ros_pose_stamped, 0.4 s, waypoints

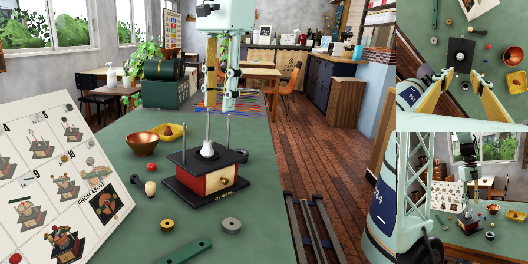R 572 -4 228, 1 1 -100, 75 -66 0, 56. Camera 503 674 380, 17 -93 -34, -98 -19 2
pose: {position: {x: 0.5719, y: -0.0044, z: 0.2279}, orientation: {x: -0.912, y: -0.409, z: -0.007, w: 0.003}}
gripper: {position: 0.0560}

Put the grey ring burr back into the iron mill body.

pose: {position: {x: 0.5317, y: -0.0938, z: 0.2061}, orientation: {x: -0.911, y: -0.412, z: 0.000, w: 0.000}}
gripper: {position: 0.0712}
